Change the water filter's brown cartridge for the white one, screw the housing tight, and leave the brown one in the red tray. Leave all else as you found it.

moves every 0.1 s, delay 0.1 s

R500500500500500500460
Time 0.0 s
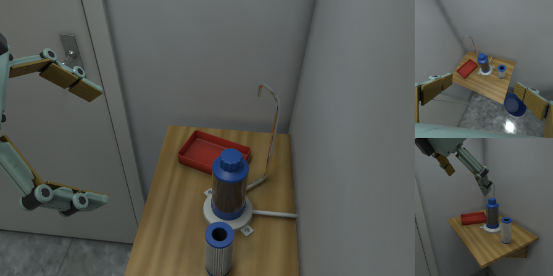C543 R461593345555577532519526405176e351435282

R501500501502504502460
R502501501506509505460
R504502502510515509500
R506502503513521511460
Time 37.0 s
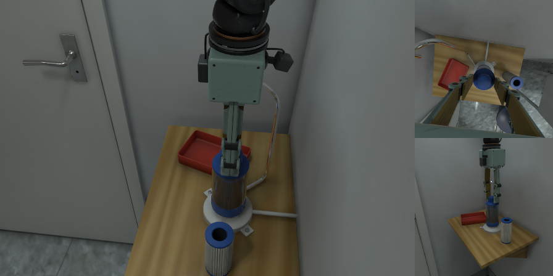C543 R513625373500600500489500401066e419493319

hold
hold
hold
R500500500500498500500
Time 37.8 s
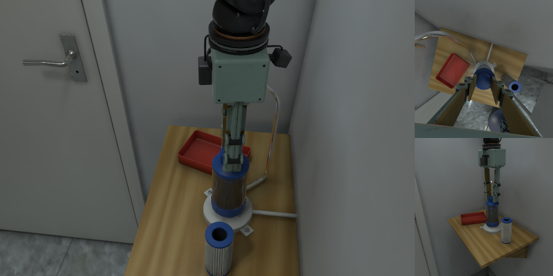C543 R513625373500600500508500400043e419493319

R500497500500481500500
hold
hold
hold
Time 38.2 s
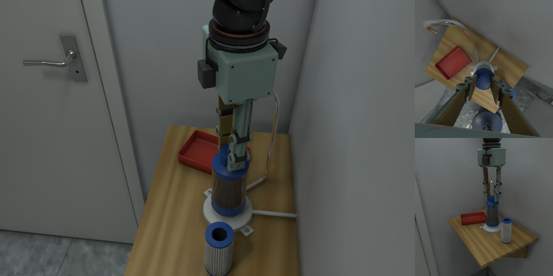C543 R513624373500600500530500405043e419493319

R500490500
R500478500
R500463500
R500455500
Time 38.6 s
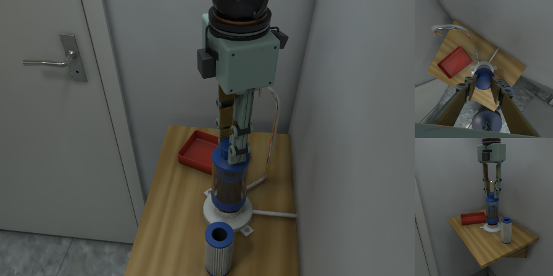C543 R513616373500600500530500405043e417490318

R500448500
R498450500
R489458499
R478467498500499500500
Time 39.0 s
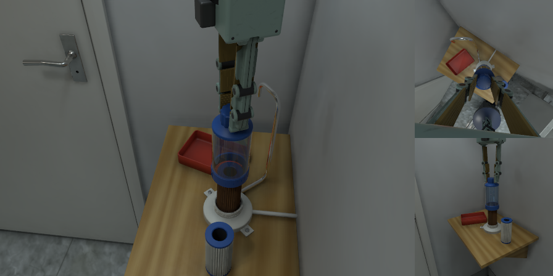C543 R511594372500600500530500405043e411482315

R464481498500498500500
R454494497499497501500
R451507497499497501500
R455517497499497502500
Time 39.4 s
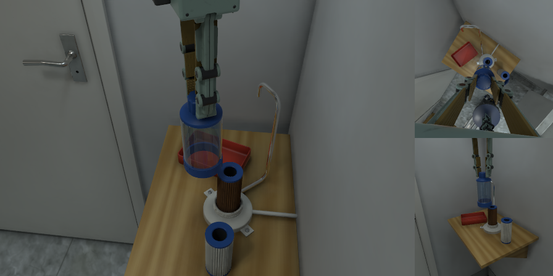C543 R496590371502600500533500406043e401471313

R467531498
R480542499500499502500
R492550499
R498550499
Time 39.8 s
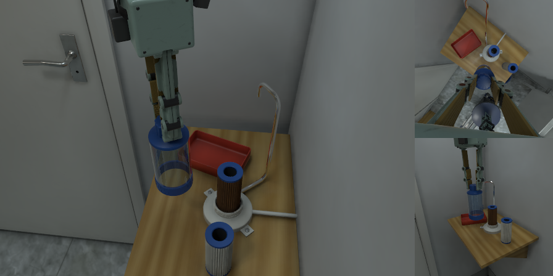C543 R483608370501600500535500407043e395468314

R501550500
R500547500500500500500
R500537500
R499526500
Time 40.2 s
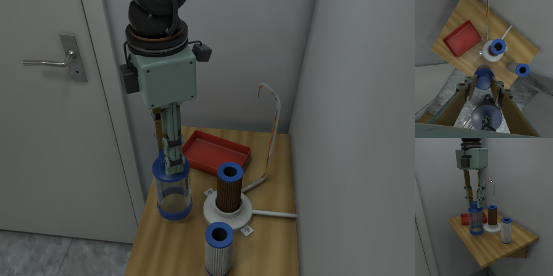C543 R483629370500600500536500407043e403476318

R499516500
R500511500
R500506500
hold
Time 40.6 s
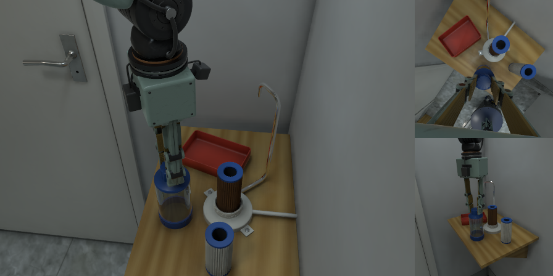C543 R483634371500600500535500407043e404477319

hold
R500500500
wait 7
R500500500500500500537
hold
hold
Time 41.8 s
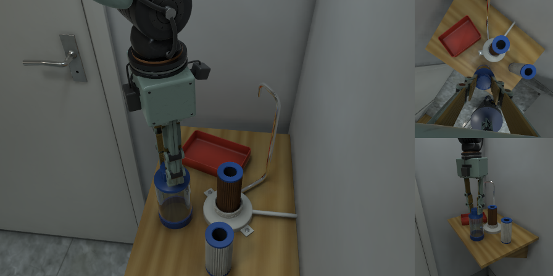C543 R483634371500600500536500407044e404478319

hold
hold
hold
R500498500
